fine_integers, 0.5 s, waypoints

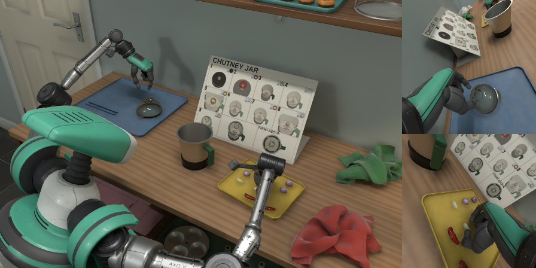R 635 -266 12, 0 0 -100, 72 69 0, 10, tips 18 29 106, 18 65 108, 6 43 74, -10 40 66, -21 39 60. L 629 368 130, -2 0 -100, -59 80 1, 16, tips 15 -25 124, 15 -68 125, 6 -44 74, -10 -40 66, -21 -39 60. Base. Camera -91 -828 878, 53 62 -58, 76 -65 0
63477,-26560,1188,12315,28892,71,1001,1760,2918,10621,1760,6498,10768,602,4339,7409,-999,4034,6582,-2097,3905,5985,62948,36773,13047,9780,-29687,-129,1585,1454,-2514,12389,1498,-6806,12509,609,-4391,7410,-978,-4023,6609,-2133,-3924,5982,0,0,0

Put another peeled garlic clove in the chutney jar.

63522,-26474,-133,12332,28876,91,267,1759,3275,10617,1868,5831,10776,571,4349,7358,-1002,4034,6576,-2113,3908,5944,62947,36764,13057,9781,-29687,-129,1567,1463,-2518,12390,1468,-6832,12510,597,-4388,7418,-978,-4022,6616,-2114,-3926,5992,6,-5,-2
